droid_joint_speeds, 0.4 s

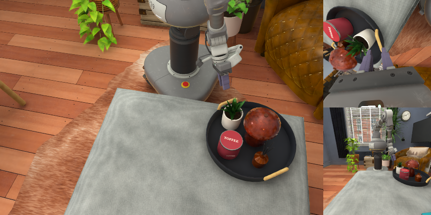R joints -68 77 14 119 8 -38 -102, 67 406 161, 0 40 -92, -29 -88 -39, 27. Torso joints 39. Camera 655 930 1087, -26 -51 -82, -85 52 -5

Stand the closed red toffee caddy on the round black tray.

[-0.31, 0.23, -0.02, -0.23, 0.25, -0.12, -0.11, 0.71, 0.001]
